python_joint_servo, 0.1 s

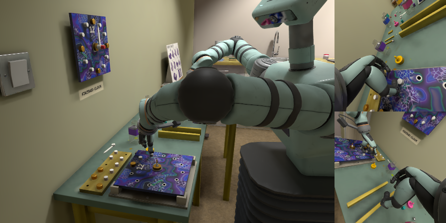R joints 108 102 -93 140 -111 49 -137, 419 -209 137, -8 25 -97, 96 29 0, 16, tips 13 19 90, 14 60 91, 5 36 62. L joints 108 50 -101 100 98 -35 27, 539 22 41, -1 0 -100, -54 84 1, 15, tips 15 -20 92, 14 -58 91, 6 -36 62. Torso joints 187. Base. Camera 399 702 430, 9 -94 -34, -100 -10 -1
right.servo_j([1.892, 1.788, -1.627, 2.442, -1.929, 0.860, -2.387])
right.gripper.move(0.016)
right.move_thumb(0.013, 0.019, 0.090)
right.move_index(0.014, 0.060, 0.091)
right.move_middle(0.005, 0.036, 0.062)
left.servo_j([1.883, 0.875, -1.767, 1.743, 1.713, -0.610, 0.477])
left.gripper.move(0.015)
left.move_thumb(0.015, -0.020, 0.092)
left.move_index(0.014, -0.058, 0.091)
left.move_middle(0.006, -0.036, 0.062)
torso.move(0.187)
base.move(0.000, 0.000, 0.000)

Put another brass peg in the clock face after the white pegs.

right.servo_j([1.892, 1.787, -1.628, 2.442, -1.930, 0.859, -2.386])
right.move_middle(0.005, 0.037, 0.062)
left.servo_j([1.861, 0.881, -1.744, 1.648, 1.796, -0.639, 0.394])
left.gripper.move(0.014)
left.move_thumb(0.015, -0.020, 0.091)
